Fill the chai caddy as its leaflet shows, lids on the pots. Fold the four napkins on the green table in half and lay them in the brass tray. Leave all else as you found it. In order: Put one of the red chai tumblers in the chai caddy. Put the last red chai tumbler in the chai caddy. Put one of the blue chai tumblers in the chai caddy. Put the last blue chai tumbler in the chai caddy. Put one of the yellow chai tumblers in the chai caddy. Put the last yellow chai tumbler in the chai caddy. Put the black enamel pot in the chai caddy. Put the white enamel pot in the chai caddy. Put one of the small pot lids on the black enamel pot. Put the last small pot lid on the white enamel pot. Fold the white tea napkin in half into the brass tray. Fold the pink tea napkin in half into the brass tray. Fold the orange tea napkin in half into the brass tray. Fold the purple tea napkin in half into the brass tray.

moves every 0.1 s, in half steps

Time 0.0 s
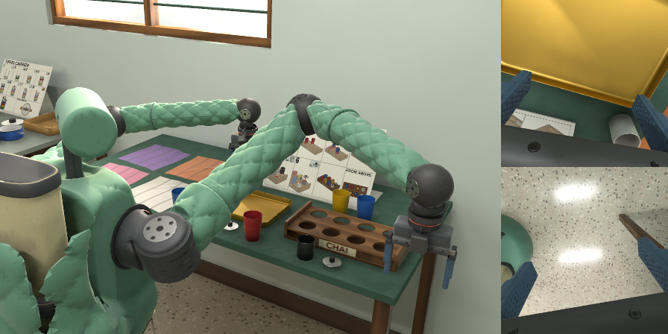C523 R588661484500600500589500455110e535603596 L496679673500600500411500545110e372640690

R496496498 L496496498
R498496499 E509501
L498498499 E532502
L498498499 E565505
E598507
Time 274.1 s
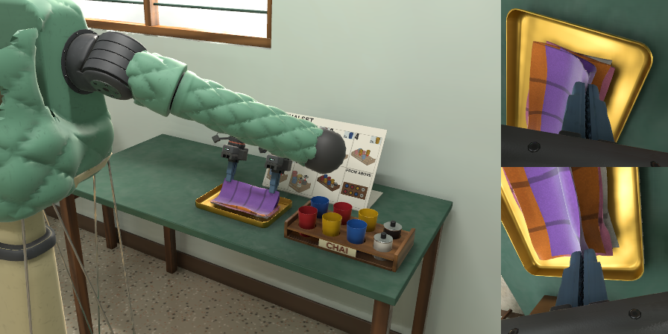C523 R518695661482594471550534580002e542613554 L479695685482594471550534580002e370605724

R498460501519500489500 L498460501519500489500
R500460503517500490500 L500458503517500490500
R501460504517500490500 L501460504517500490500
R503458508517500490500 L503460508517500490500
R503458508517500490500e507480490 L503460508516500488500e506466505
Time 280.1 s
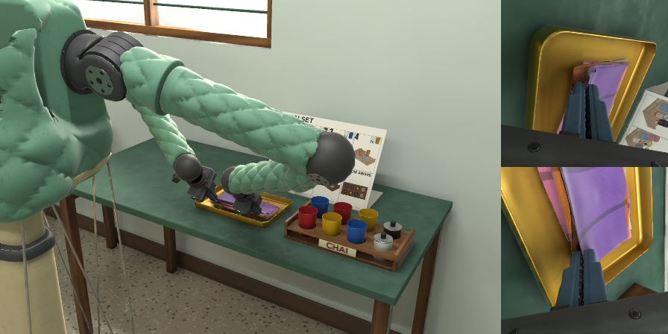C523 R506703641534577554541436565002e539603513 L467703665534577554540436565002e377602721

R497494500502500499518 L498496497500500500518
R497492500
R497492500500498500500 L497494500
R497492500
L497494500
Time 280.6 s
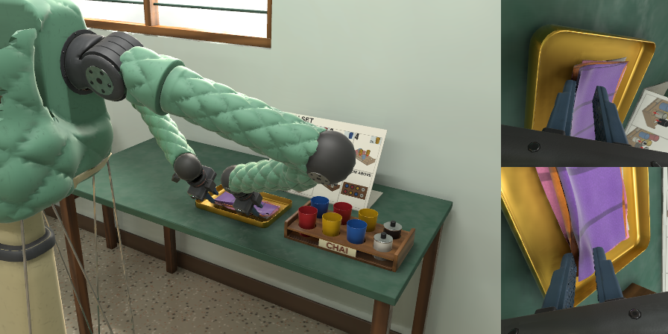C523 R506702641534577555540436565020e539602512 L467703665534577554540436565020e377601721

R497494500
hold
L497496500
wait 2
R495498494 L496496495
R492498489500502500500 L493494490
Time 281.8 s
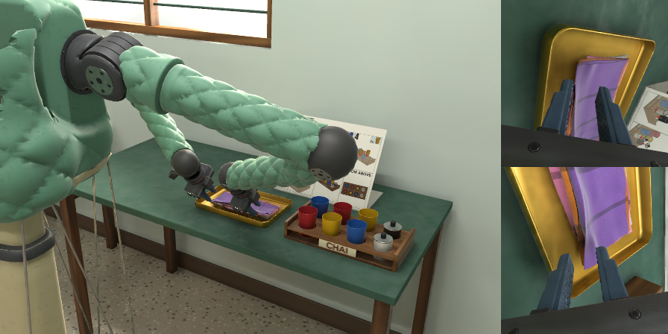C523 R503699637533579552542439567026e540598511 L465698661532579552542439567026e376600722

R496470498489500508500 L496470498489500505500e495476511
R495470496490498507500 L496468498490500507500e494482509
R496468495489498505500 L496468495490500507500
R498468497489500505500 L496468495489500505500
R496470498492500506500 L495472496491500504500
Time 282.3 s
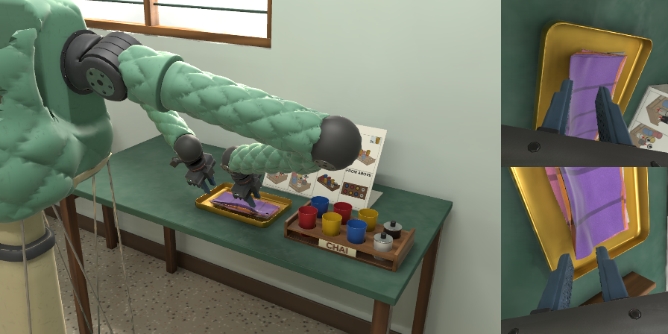C523 R503691636527586543545449573026e541592511 L464691660527586543545449573026e373595725

R496478498494500505500 L496478498494500505500
R497484500495500504500 L497484500495500504500
R497490500
hold
L498496497
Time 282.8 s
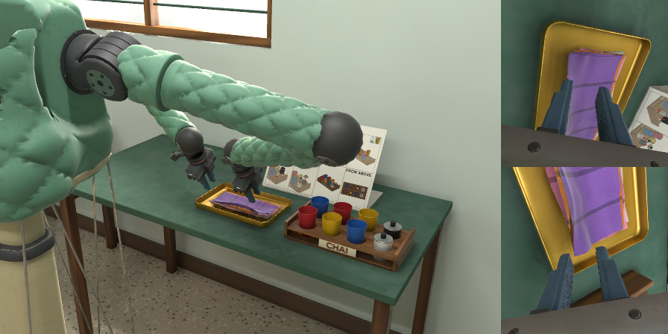C523 R503688636525588540547453575026e542591511 L464688660525588540546453575026e372593726

hold
hold
hold
R502486496497502502540 L486488508498500501540
R510472493494502505540 L473478517495500504540
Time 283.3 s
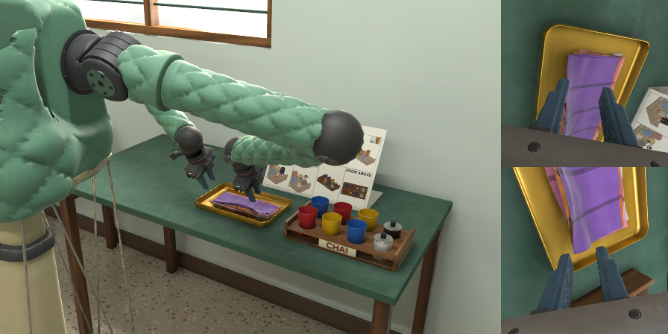C523 R504686636524589539548455575026e542590511 L462686661524589539547454575045e371593727

R519454489489502505540 L457464529490500507540e455470530
R525442487487502507540 L443454537486500508540e437460539
R528432484485502511540 L435448543484500509538e422458542
R531428485484504512536 L431444545483500510500e418454540
R533428484484504512500 L431442545484500512500e415454537
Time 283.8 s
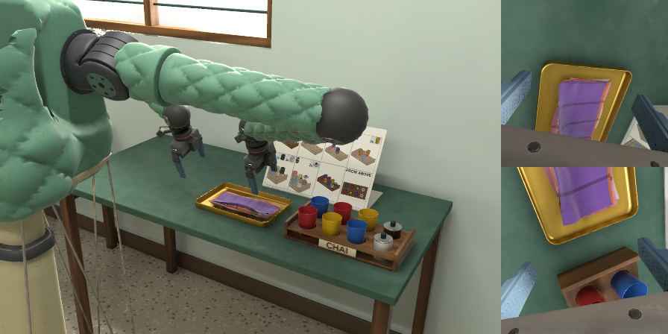C523 R512670632517595526553469579110e542577506 L447674672517595527550469581110e352581737

R533430484484504512500 L433444544484500512500e415456532
R534428483483504510500 L434442545484500512500
R534428483483504510500 L430444546481500511500
R533426484484504512500 L430442546483500510500
R530428483484502512500 L428442544484500512500
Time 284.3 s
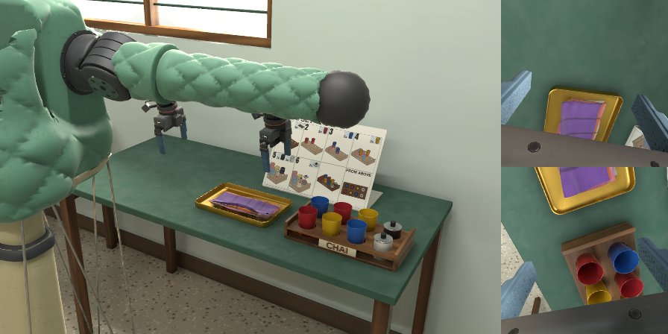C523 R521652628507599511558487580110e541567502 L429659684507599511553486584110e326570744

R530430483484502512500 L433444544484500512500
R528436484484504509500 L438448540485500511500e423466506
R523450488487504507500 L452460530489500508500e444474504
R516464491492502506500e505506511 L468470521492500506500e464484501
R506480495 L483484510e487496499
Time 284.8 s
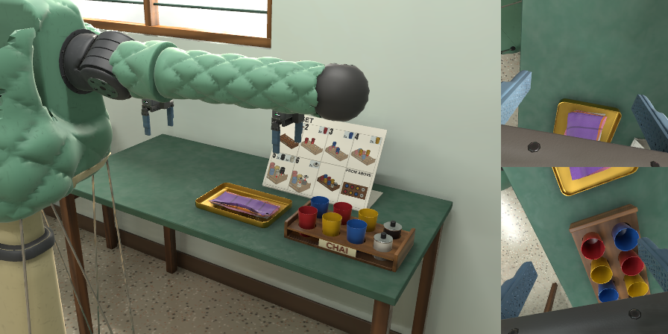C523 R527639625500600500560500580110e541563501 L417649692500600500553499585110e307562746

R500492497 L492494503498500501500
hold
hold
hold
hold
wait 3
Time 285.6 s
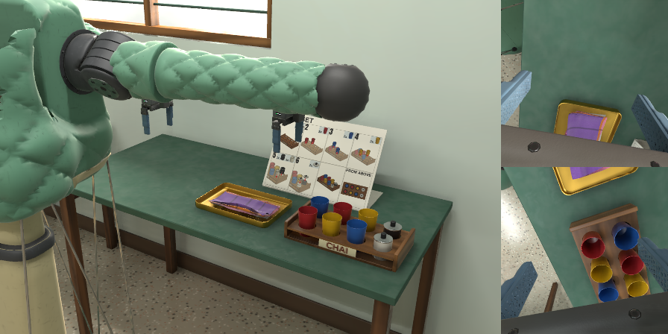C523 R527638625500600500560500580110e541563501 L416649693500600500553500585110e306562746

R492504503500506500460
R486512508500512500460 L497496500
R478520514500522500460
R473528517500528500463
R470534520499532498500
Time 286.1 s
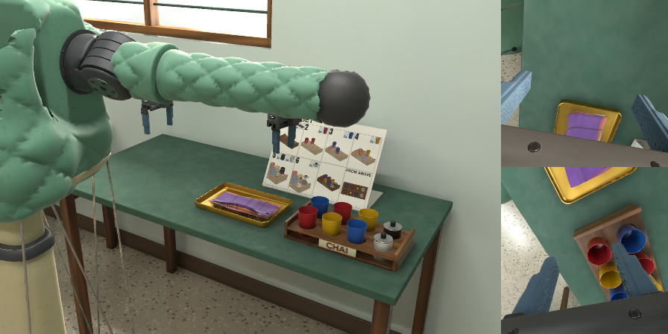C523 R524643628500600500571500570050e542568504 L416648693500600500553500585110e306562746

R469536522499536498500
R469538522500536500500
R470536520502534499500
R468536521502536499500e508544539
R469534522500536500500e508546541
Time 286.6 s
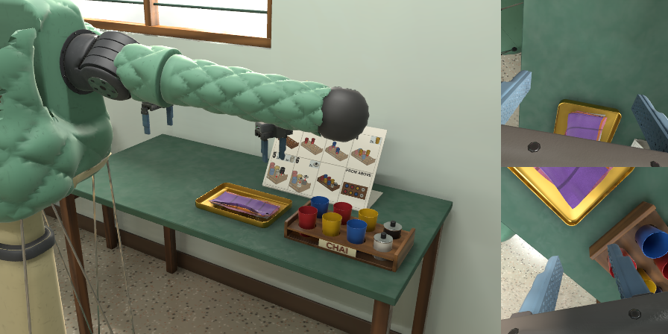C523 R516654634500600500590500543050e544578512 L416648693500600500553500585110e306562746

R469536522500534500500e506548543
R469538522500534500500
R469536522500534500500
R469536522500536500500
R468536521502536499500
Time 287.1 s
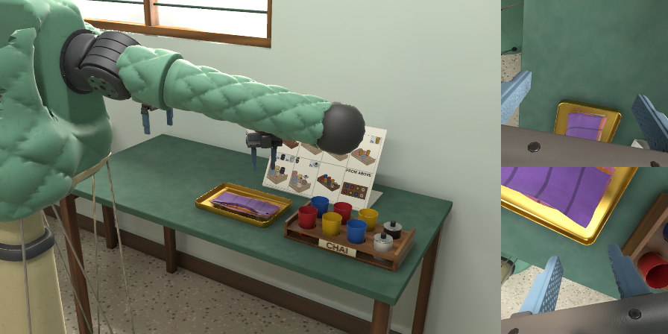C523 R509665640500600499599500511050e545589521 L416648693500600500553500585110e306561746

R468536521502534499500
R470534520500534500500
R469536522500536500500
R469536522500534500500
R469536522500536500500
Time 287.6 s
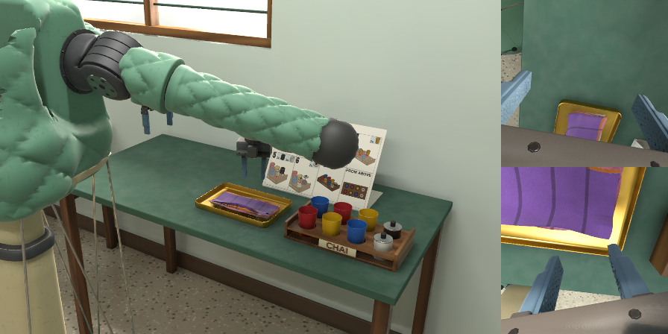C523 R501675646500600500598500479050e544601529 L416648693500600500553500585110e306561746

R474534519502536499500
R476530515502534499500
R479528512500532500500
R481532511500528500500
R484552512500518500500
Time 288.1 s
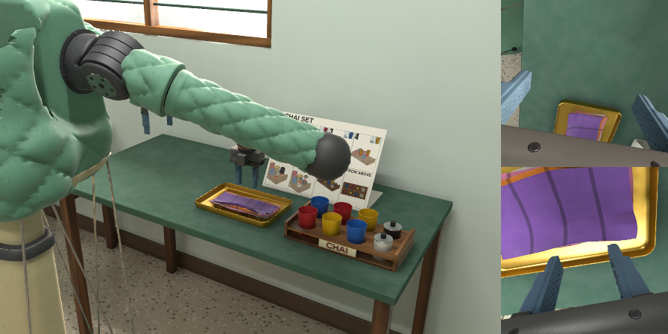C523 R496685650500600500586500450050e542611534 L416648693500600500553500585110e306561746

R481570511
R489566508e488536524
R492546503
R499522498
hold
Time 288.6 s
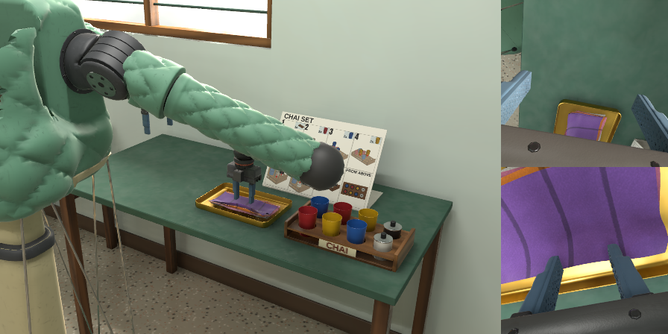C523 R493699652500600500585500447050e539618537 L416648693500600500553500585110e306561746

hold
hold
hold
hold
R498496501
hold
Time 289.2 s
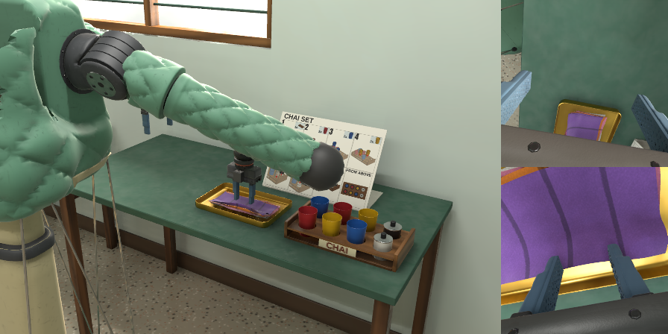C523 R494699652500600500585500447050e539618537 L416648693500600500553500585110e306561746

hold
hold
R499500498
R497502500
R496506498
R496508498500500497500
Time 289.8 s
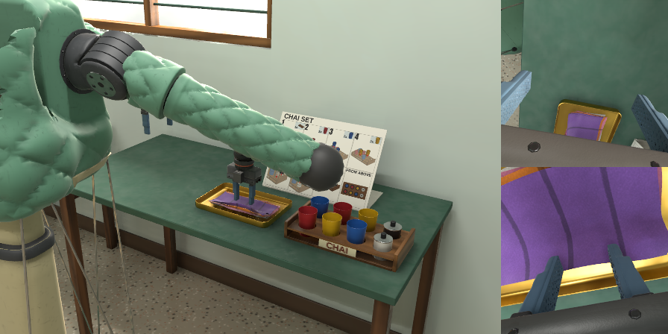C523 R493700652500600500585500447050e539619537 L416648693500600500553500585110e306561746

R498508497
R495508496
R494510495
R494510495
R496510495
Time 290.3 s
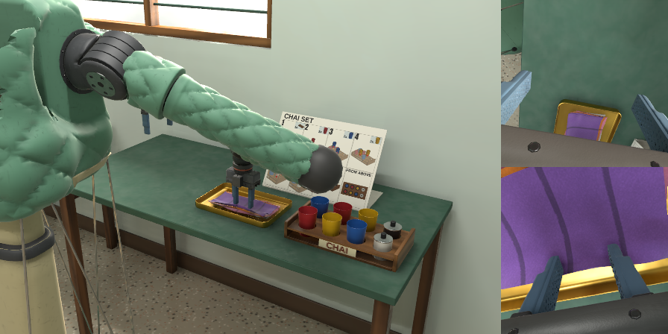C523 R493704651501600500585499447050e538620537 L416648693500600500553500585110e306561746

R496510495
R496510495
R495508496
R496508498
R496508498
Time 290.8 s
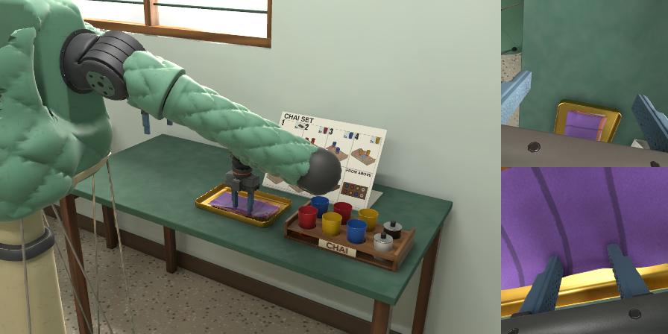C523 R492707651501600500585499447050e538621537 L416648693500600500553500585110e306561746

R498506497
R498504497
hold
hold
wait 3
R497500500
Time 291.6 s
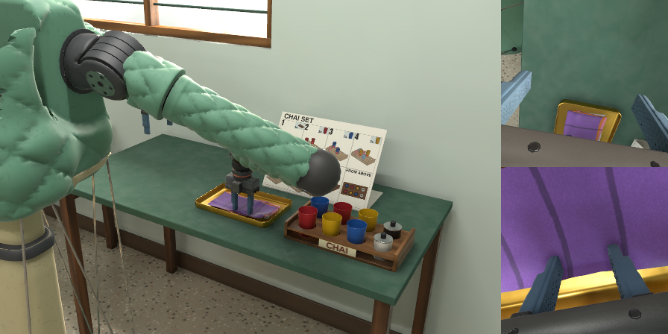C523 R492708650501600500585499447050e537622537 L416648693500600500553500585110e306561746

R497502500
hold
R499500498
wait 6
R497494500
R497486500
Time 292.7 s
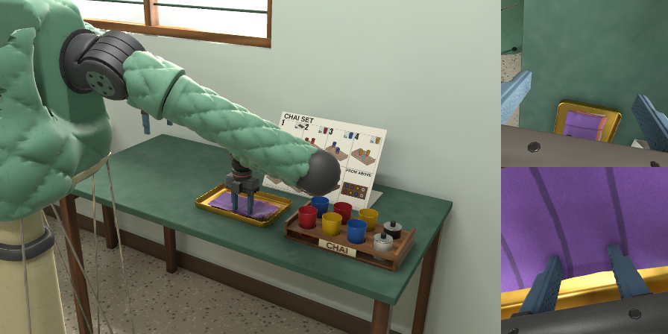C523 R492708650501600500585499447050e537622537 L416648693500600500553500585110e306561746

R499476498
R499466498
R497456500
R497446500
R499438498
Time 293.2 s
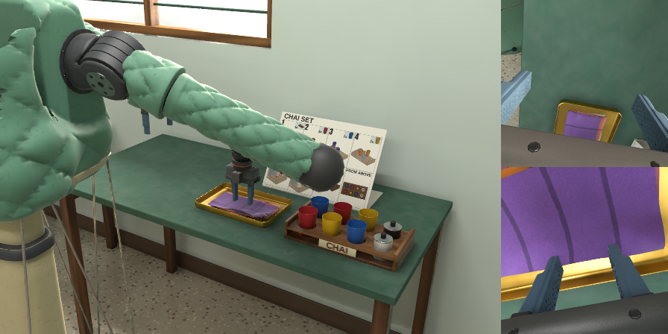C523 R493698650501600500585499447050e539618536 L416648693500600500553500585110e306561746

R501434494500500500540
R506436491500500500540
R511434485500498500540
R518440480500494500533
R523442474498490501500
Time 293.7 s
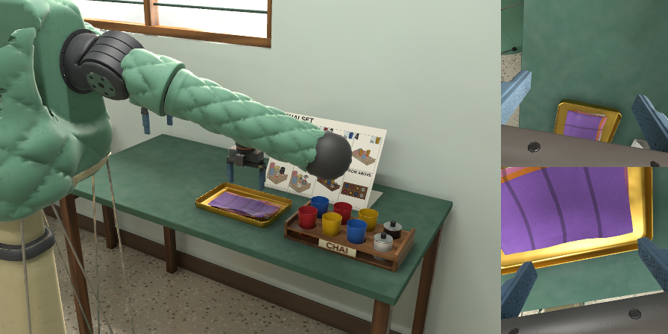C523 R496681647501600500587499450110e542609532 L416648693500600500553500585110e306561746

R526446471498490501500
R526446471500492500500
R528448470500492500500
R527448468500490500500
R528448467500490500500
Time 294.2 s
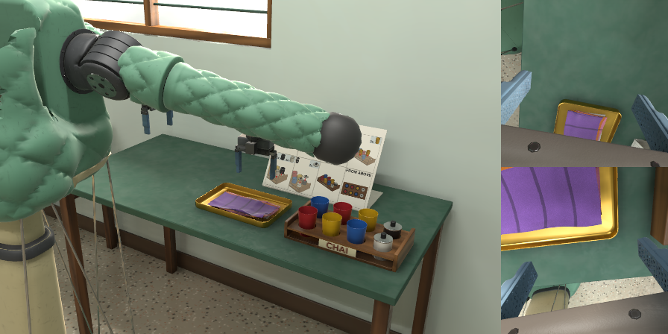C523 R504668639500600500591500458110e544595522 L416648693500600500553500585110e306561746

R528448467500492500500
R528448467500492500500
R529448469500492500500
R529446469500492500500
R527448468498492501500
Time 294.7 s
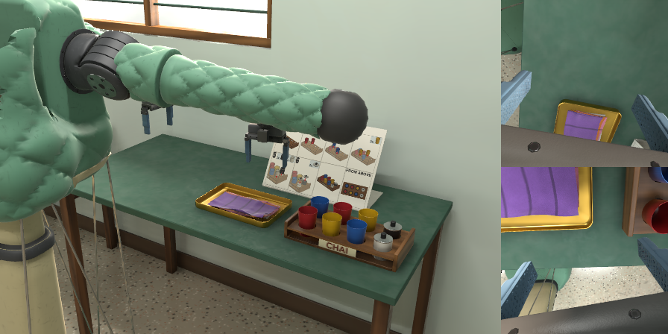C523 R512655630500600500594500465110e544579511 L416648693500600500553500585110e306561746

R524452472498492501500
R524456475500492500500
R518464477500494500500
R513470481500496500500
R508478487500496500500
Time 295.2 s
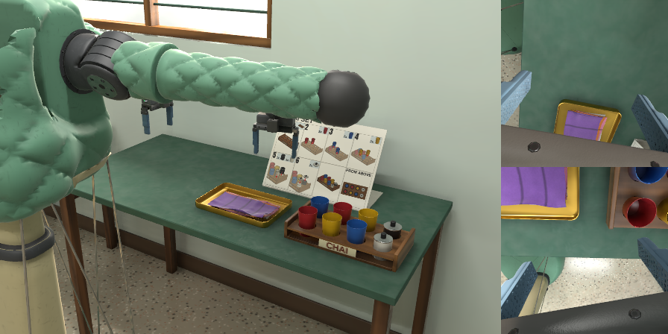C523 R518645625499600500596501470110e542567503 L416648693500600500553500585110e306561746

R506484491
hold
R499494498
hold
hold
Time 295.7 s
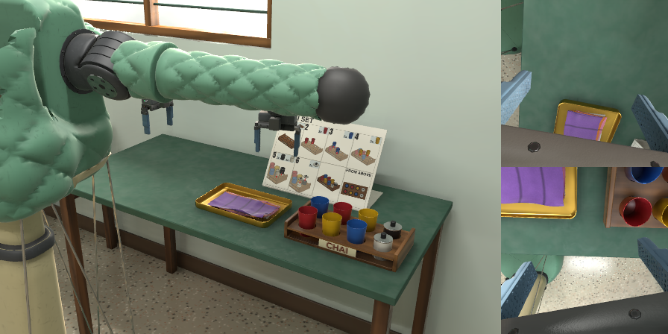C523 R519644624499600500596501471110e541565502 L416648693500600500553500585110e306561746

hold
hold
R496498498
hold
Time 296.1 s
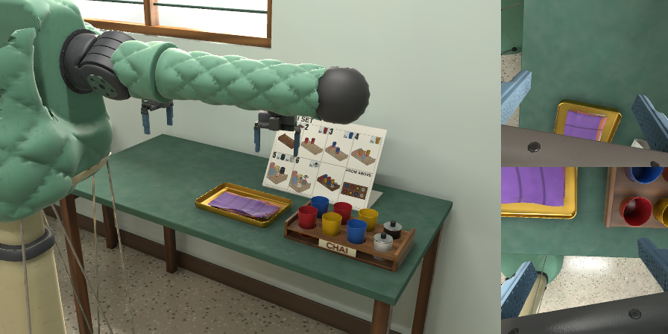C523 R519644624499600500596501471110e541565502 L416648693500600500553500585110e306561746

hold
hold
hold
hold
hold
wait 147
done
